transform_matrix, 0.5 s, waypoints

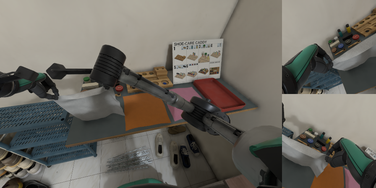R 440 43 248, 25 11 -96, 97 1 25, 0, tips 15 40 123, 17 54 124, 6 45 63, -10 43 56, -22 41 51. L 441 239 230, 16 -11 -98, -99 0 -16, 0, tips 17 -40 123, 17 -54 124, 7 -44 63, -10 -43 56, -22 -42 51. Base. Head -12 42. Camera 98 -18 515, 70 -16 -70, -21 -98 1
right matrix: -0.037 0.969 0.245 0.440 0.994 0.010 0.111 0.043 0.105 0.248 -0.963 0.248; gripper: 0.000; thumb: 0.015 0.040 0.123; index: 0.017 0.054 0.124; middle: 0.006 0.045 0.063; ring: -0.010 0.043 0.056; little: -0.022 0.041 0.051
left matrix: -0.018 -0.987 0.158 0.441 -0.994 0.001 -0.108 0.239 0.107 -0.159 -0.982 0.230; gripper: 0.000; thumb: 0.017 -0.040 0.123; index: 0.017 -0.054 0.124; middle: 0.007 -0.044 0.063; ring: -0.010 -0.043 0.056; little: -0.022 -0.042 0.051
base: 0.000 0.000 0.000
head: -0.212 0.732

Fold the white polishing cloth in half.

right matrix: -0.043 0.953 0.300 0.422 0.994 0.011 0.106 0.043 0.098 0.303 -0.948 0.261; thumb: 0.016 0.053 0.118; index: 0.019 0.042 0.119; ring: -0.010 0.044 0.056; little: -0.021 0.041 0.051
left matrix: -0.017 -0.995 0.099 0.423 -0.994 0.006 -0.107 0.240 0.106 -0.100 -0.989 0.248; thumb: 0.017 -0.053 0.118; index: 0.019 -0.043 0.119; middle: 0.007 -0.045 0.064
head: -0.213 0.732
